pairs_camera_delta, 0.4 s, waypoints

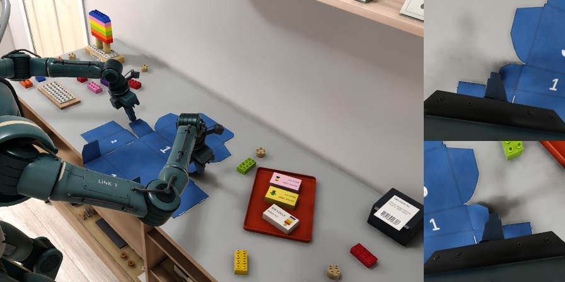R -36 86 1380, 12 63 76, 68 51 -53, 0. L -287 -86 1591, 19 69 70, 69 41 -59, 0. Base. Camera 954, 3 -79 -61

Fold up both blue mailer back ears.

R: position x=+5 y=+26 z=+11 rotation rx=-0.2 ry=+0.0 rz=-0.3 | L: position x=-7 y=+17 z=+21 rotation rx=+0.0 ry=+0.0 rz=+0.3 grip=+1
